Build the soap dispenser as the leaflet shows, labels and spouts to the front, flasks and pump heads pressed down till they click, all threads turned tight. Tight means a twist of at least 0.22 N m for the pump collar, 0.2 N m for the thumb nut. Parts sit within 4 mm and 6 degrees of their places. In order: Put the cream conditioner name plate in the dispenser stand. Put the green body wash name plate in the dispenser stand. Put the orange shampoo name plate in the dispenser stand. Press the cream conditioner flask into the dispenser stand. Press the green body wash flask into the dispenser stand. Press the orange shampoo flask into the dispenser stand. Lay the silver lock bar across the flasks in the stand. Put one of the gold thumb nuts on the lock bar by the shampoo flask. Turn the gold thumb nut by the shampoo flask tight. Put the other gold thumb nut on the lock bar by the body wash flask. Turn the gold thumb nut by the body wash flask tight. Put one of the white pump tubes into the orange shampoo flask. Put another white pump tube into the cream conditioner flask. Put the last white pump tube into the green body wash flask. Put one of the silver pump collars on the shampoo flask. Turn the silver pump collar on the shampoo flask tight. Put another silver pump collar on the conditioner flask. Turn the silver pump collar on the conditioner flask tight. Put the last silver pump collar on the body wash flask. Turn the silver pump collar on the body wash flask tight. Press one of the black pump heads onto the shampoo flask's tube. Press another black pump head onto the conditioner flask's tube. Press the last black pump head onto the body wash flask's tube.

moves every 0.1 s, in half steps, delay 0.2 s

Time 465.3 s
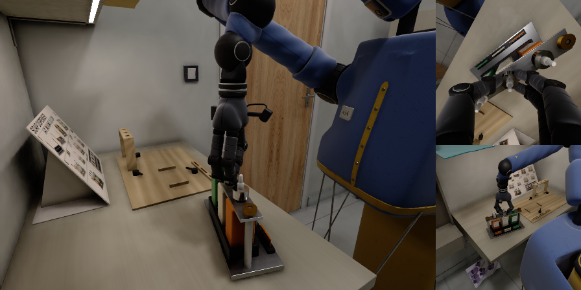C518 R508559379500600500455500411022t500478675i515521677m485523677e497441483

hold
hold
hold
hold
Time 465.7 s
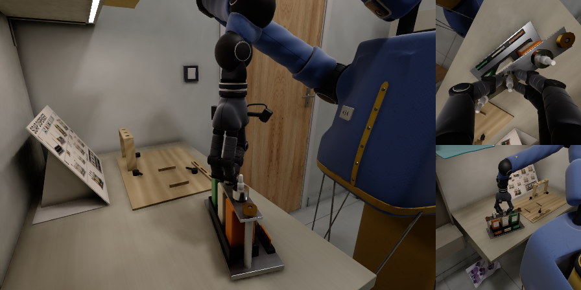C518 R508559379500600500455500411022t500478675i515521677m485523677e496441483

R502496499t500520492i500485495m500484494
R502494499t500508497i500494498m500493498
R502492499t500499500i500501500m500501500
R502486499t500498500i500502500m500502500
R502476499t500497500i500503500m500502500
R504466498t500497500i500502500m500502500
R504450498i500503500
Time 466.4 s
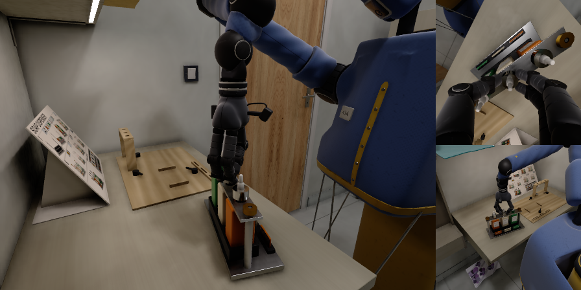C518 R507557379500600500454500411027t500475675i515524678m485525678e497440484

R504432498t500497500i500503500m500502500e539444509
R504426498t500497500i500503500m500502500e555424509
R504430498t500497501e543440509
R502452499e522472507
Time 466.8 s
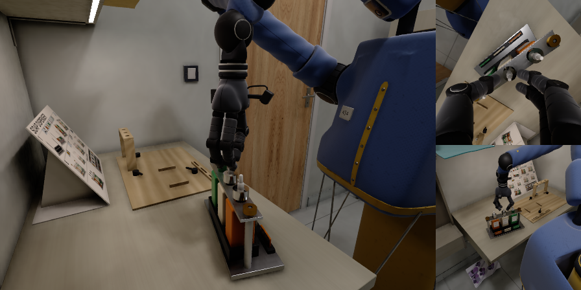C518 R507545379500600500454500411033t500472676i515527678m485527678e505429486

R501474497
R501488497
R504494498
hold
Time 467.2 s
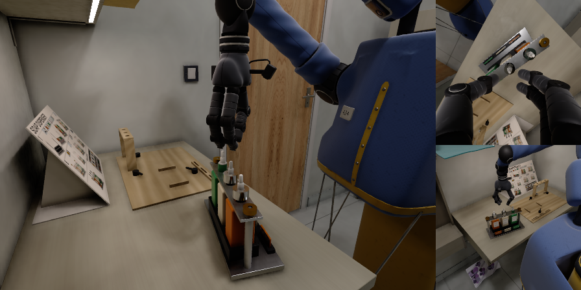C518 R507537379500600500454500411037t500470676i515528678m485528678e508425487

hold
R502498499
R498498501 B499501500
R496498505 B498503500
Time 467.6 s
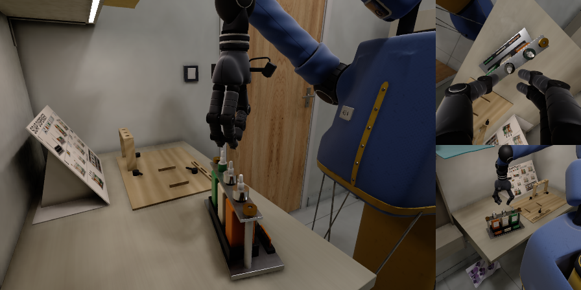C518 R508536379500600500454500411037t500470677i515528678m485528678e509424487

R496498509 B497506500
R495498512 B496508500
R491498514 B495510500
R487498518 B494511500
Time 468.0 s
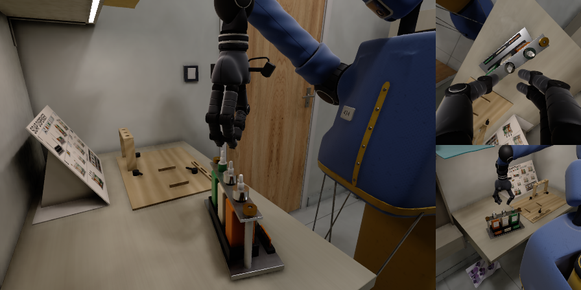C518 R507536379500600500454500411037t500470677i515528678m485528678e510425487

R484498520 B494512500
R484498522 B494513500
R484498520 B493513500
R484498520e501498520 B493513500
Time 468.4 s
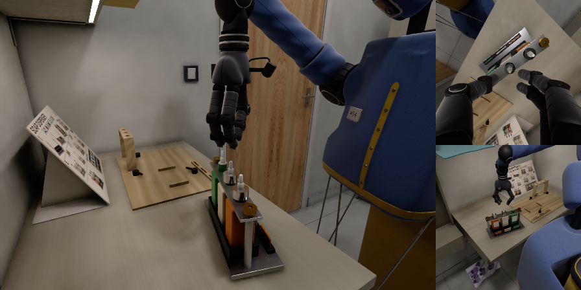C518 R507536379500600500454500411037t500470677i515528678m485528678e513426487

R486498521 B493513500
R489498517 B494512500
R490498515 B495510500
R489498513 B496508500
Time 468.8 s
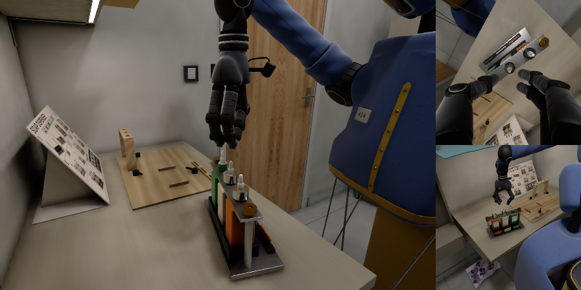C518 R508536379500600500454500411037t500470677i515528678m485528678e517425486

R492498511 B497506500
R498498505 B498504500
hold
hold
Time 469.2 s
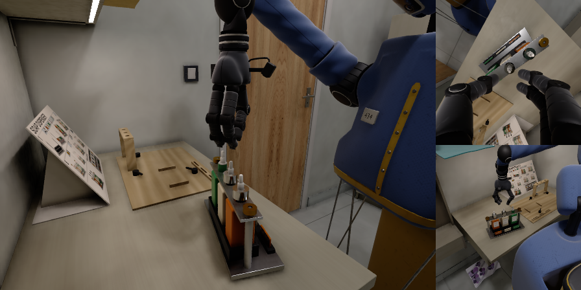C518 R507536379500600500454500411037t500470677i515528678m485528678e519426486

hold
R490498507498498501500t500496500i500505500m500505500
R479498520496494502500t500487500i500513500m500513500
R461500541492488502500t500479500i500521500m500521500
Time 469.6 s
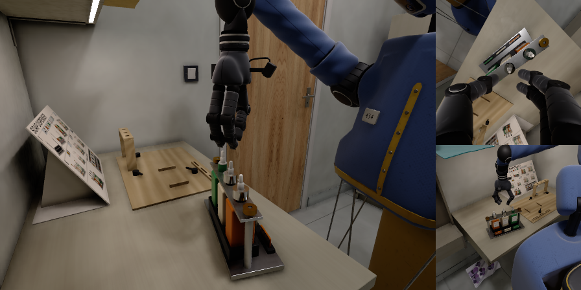C518 R507536379500600500454500411037t500470677i515529678m485529678e519426487

R446506561488484504500t500475500i500526500m500526500e497522588
R435512578487480505500t500480500i500521500m500521500e499530609
R433516586485478506500e502540622
R432522589484478508500e506550626
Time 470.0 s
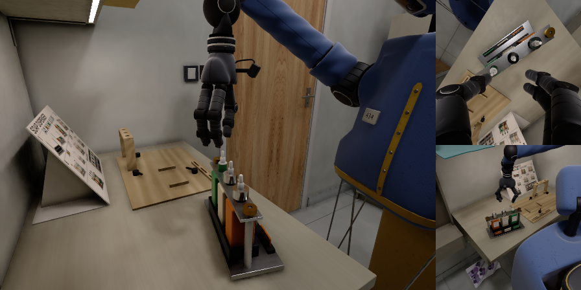C518 R497538390499600493463493407083t500446677i515552678m485552678e519430505

R434524589484478508500t500498500e511556626
R436528589484480508500e516558623
R436530589483480511500e521562620
R437532590484478513500e525568618
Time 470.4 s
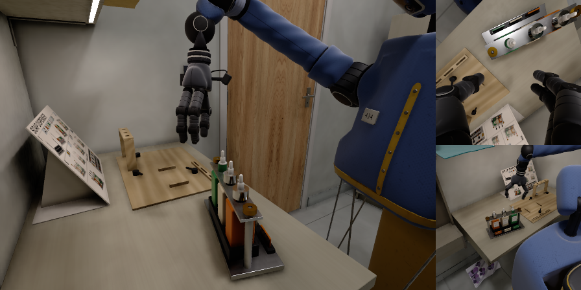C518 R482543409496598481480480404099t500439677i515560678m485560678e521441532

R439534589482478514500e530570611
R438536588482478514500e533570605
R435538587483478516500e534574597
R434538585484478517500e534574589
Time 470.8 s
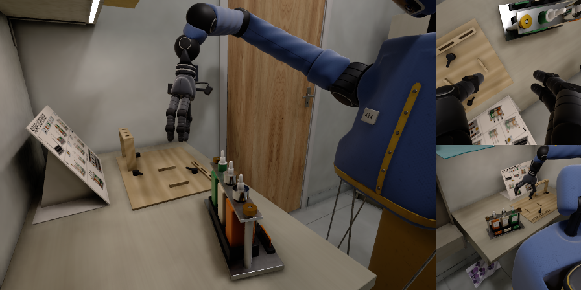C518 R468551429492594467498467406100t500438677i515560678m485560678e528455556

R436540584483478518500e536574580
R434540581482476521500e537572573
R433544579483476523500e533568562
R427544575485476526500
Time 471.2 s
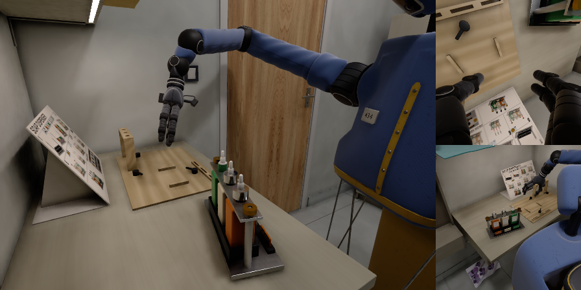C518 R453560447488588453519456412100t500438677i515560678m485560678e535470573

R424546570486476528500
R422544562485474531500
R421544556484474534500
R416544543487474539500e492546506
